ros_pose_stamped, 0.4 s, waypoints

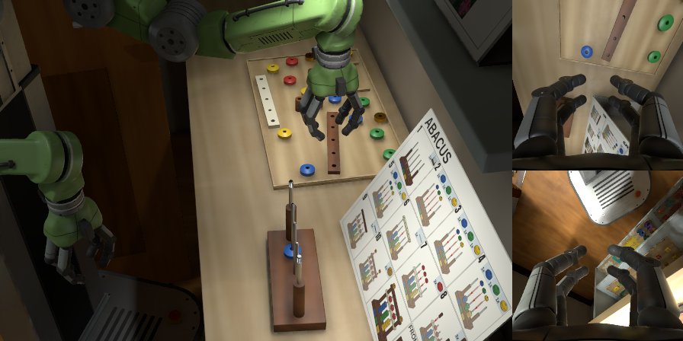R 168 -185 64, 0 0 -100, 46 89 0, 30, tips 18 -23 146, 18 23 147, -18 23 147, -18 -23 147. L 527 193 157, 0 -1 -100, 85 53 -1, 34, tips 18 25 146, 18 -25 146, -18 -25 147, -18 25 146. Base. Camera 721 -854 982, -24 71 -66, 96 29 -4
right_pose: {position: {x: 0.1681, y: -0.1855, z: 0.0644}, orientation: {x: 0.235, y: 0.972, z: 0.000, w: 0.000}}
right_gripper: {position: 0.0296}
right_thumb: {thumb_x: 0.0184, thumb_y: -0.0229, thumb_z: 0.1464}
right_index: {index_x: 0.0184, index_y: 0.0227, index_z: 0.1467}
right_middle: {middle_x: -0.0184, middle_y: 0.0227, middle_z: 0.1467}
right_ring: {ring_x: -0.0184, ring_y: -0.0228, ring_z: 0.1467}
left_pose: {position: {x: 0.5269, y: 0.1931, z: 0.1570}, orientation: {x: 0.483, y: 0.875, z: -0.004, w: 0.001}}
left_gripper: {position: 0.0343}
left_thumb: {thumb_x: 0.0181, thumb_y: 0.0254, thumb_z: 0.1463}
left_index: {index_x: 0.0184, index_y: -0.0249, index_z: 0.1461}
left_middle: {middle_x: -0.0184, middle_y: -0.0253, middle_z: 0.1466}
left_ring: {ring_x: -0.0184, ring_y: 0.0255, ring_z: 0.1465}
base: {forward: 0.0000, left: 0.0000, turn_left: 0.000}

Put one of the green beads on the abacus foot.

right_pose: {position: {x: 0.1682, y: -0.1852, z: 0.0644}, orientation: {x: 0.235, y: 0.972, z: 0.000, w: 0.001}}
right_gripper: {position: 0.0301}
right_thumb: {thumb_x: 0.0184, thumb_y: -0.0234, thumb_z: 0.1467}
right_index: {index_x: 0.0184, index_y: 0.0234, index_z: 0.1469}
right_middle: {middle_x: -0.0184, middle_y: 0.0234, middle_z: 0.1469}
right_ring: {ring_x: -0.0184, ring_y: -0.0234, ring_z: 0.1469}
left_pose: {position: {x: 0.5402, y: 0.3379, z: 0.1166}, orientation: {x: 0.457, y: 0.890, z: -0.001, w: 0.001}}
left_gripper: {position: 0.0347}
left_index: {index_x: 0.0184, index_y: -0.0259, index_z: 0.1460}
left_middle: {middle_x: -0.0184, middle_y: -0.0252, middle_z: 0.1466}
left_ring: {ring_x: -0.0184, ring_y: 0.0261, ring_z: 0.1465}
